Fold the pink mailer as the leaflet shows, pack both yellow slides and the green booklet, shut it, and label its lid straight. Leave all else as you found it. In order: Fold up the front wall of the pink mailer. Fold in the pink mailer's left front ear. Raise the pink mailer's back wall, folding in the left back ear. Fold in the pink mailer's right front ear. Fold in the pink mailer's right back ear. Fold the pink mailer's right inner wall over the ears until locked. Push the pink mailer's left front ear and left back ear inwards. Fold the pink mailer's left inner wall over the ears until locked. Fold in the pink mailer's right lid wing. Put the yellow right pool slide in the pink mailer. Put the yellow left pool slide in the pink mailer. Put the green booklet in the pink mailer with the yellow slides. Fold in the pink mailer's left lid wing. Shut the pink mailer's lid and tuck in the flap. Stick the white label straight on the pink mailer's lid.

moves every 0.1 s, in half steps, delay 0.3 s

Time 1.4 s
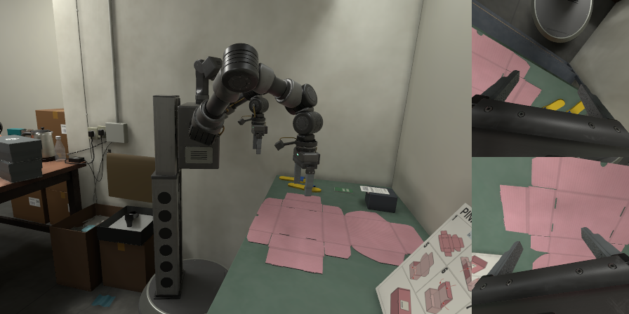C513 R557580466500600500493500600110e503488445 L528573578500600500493500600110e542491637

hold
B500500499
B500500495
B500500489
B500500482
B500500477
R498500499 B500500472
R498500499 B500500467
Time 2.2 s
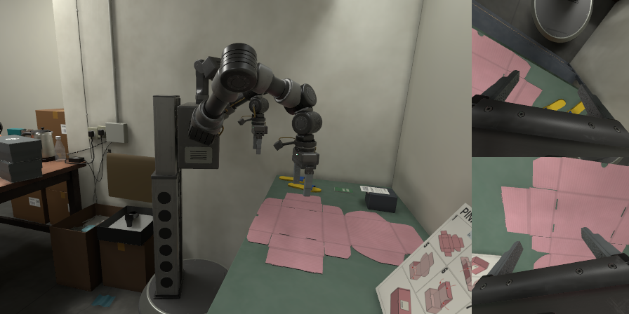C513 R556580465500600500495500600110e501488445 L528573577500600500495500600110e543491636

B500500462
B500500457
R498500499 L498500499 B500500452
B500500447
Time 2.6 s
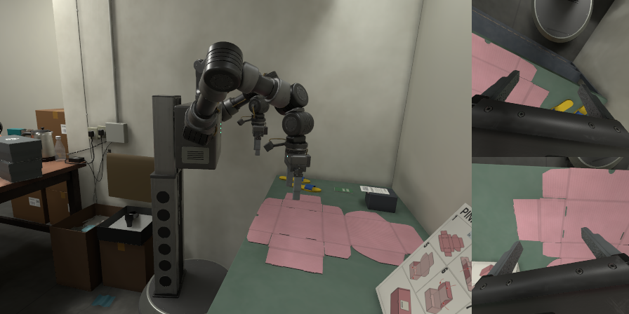C513 R546580456500600500503500600110e490488441 L527573570500600500503500600110e547491628

B500500442
B500500438
R497498500 B500500434
B500500432
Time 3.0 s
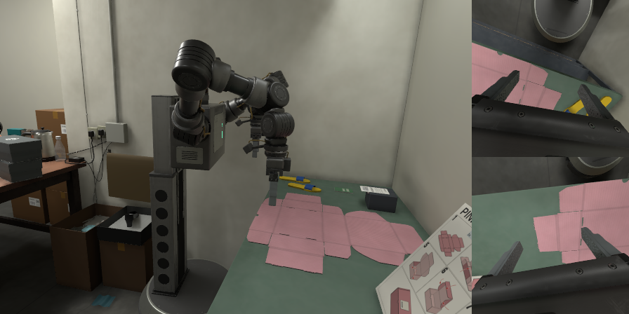C513 R525580442500600500519500598110e463488436 L524573558500600500519500598110e554491609

B500500428
B500500425
B500500422
B500500420
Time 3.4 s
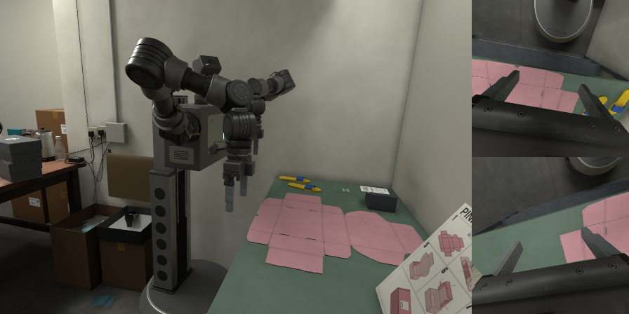C513 R499580431500600500535500594110e441488435 L519573545500600500535500594110e557491593

B500500417
B500500416
R499500502 B500500414
B500500414
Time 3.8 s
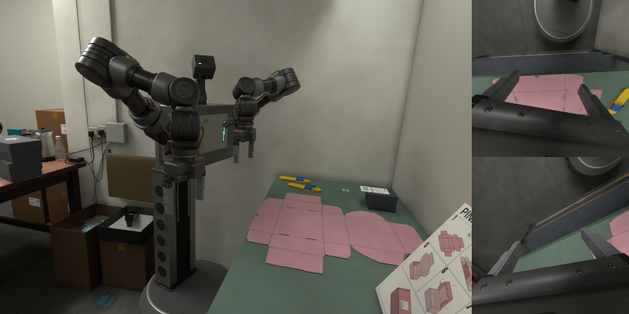C513 R464580424500600500556500583110e408488441 L509573530500600500556500583110e557491568

B500500411
B500500411
B500500412
B500500413
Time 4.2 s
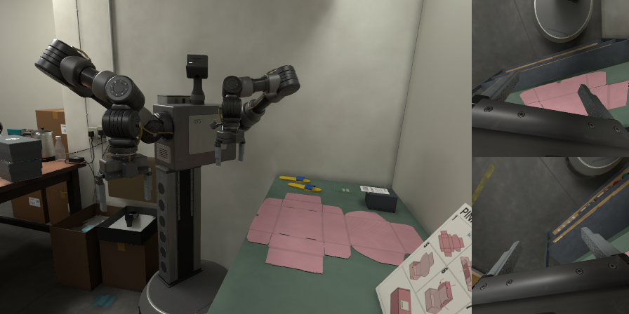C513 R424580425500600500575500566110e374488456 L494573516500600500575500567110e550491541

B500500414
B500500414
B500500415
B500500417
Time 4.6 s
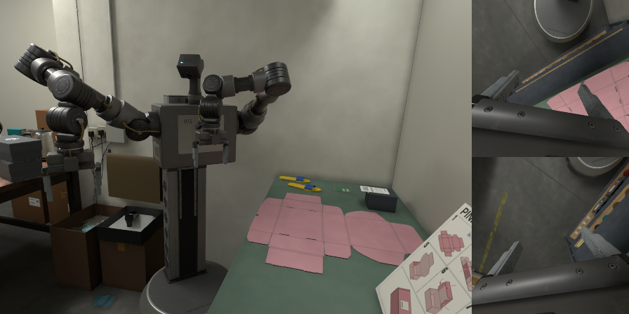C513 R379580439500600500591500542110e337488486 L473573506500600500591500542110e532491511

B500500419
B500500423
B500500426
B500500429
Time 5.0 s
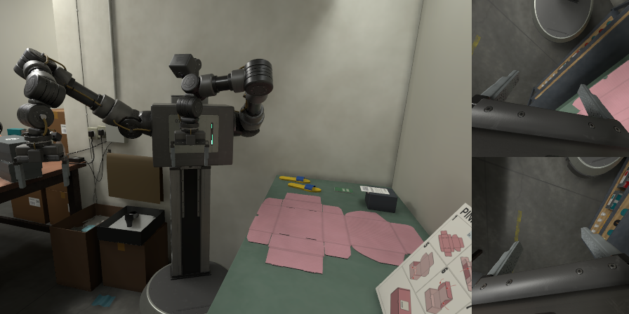C513 R346580461500600500598500518110e317488517 L454573502500600500598500518110e512491493

B500500431
B500500436
R501498498 B500500440
B500500444
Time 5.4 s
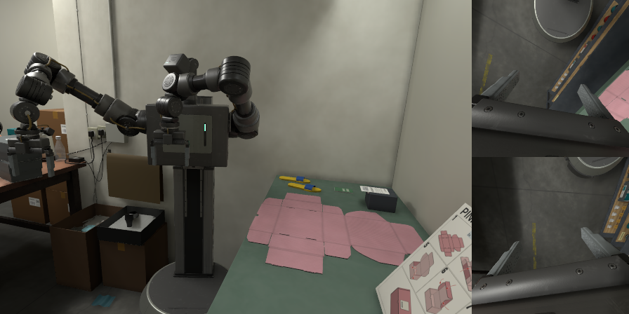C513 R322580486500600500600500496110e307488546 L437573503500600500600500496110e491491481

B500500448
B500500452
B500500457
B500500463
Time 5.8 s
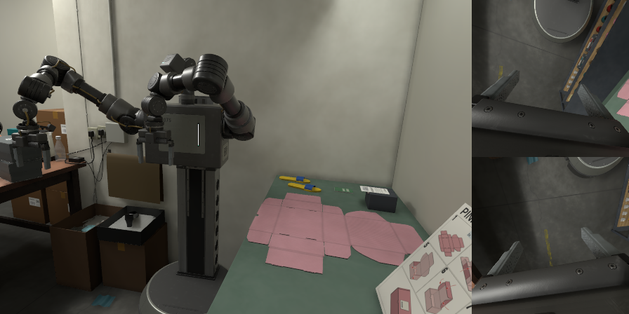C513 R308580510500600500598500479110e303488571 L423573506500600500598500479110e474491476

R501500498 B500500468
B500500473
B500500479
R501500498 B500500484
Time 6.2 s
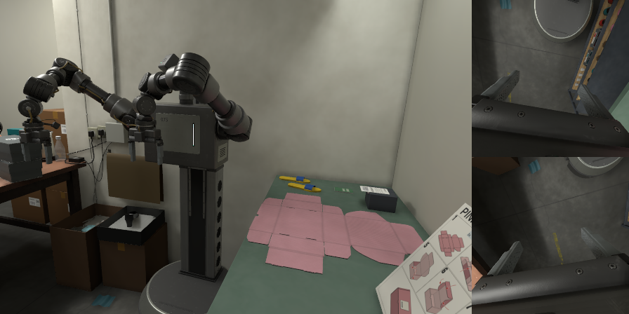C513 R300580528500600500594500467110e303488588 L414573510500600500594500467110e462491473

R502500497 B500500490
hold
B506500499
B517500500
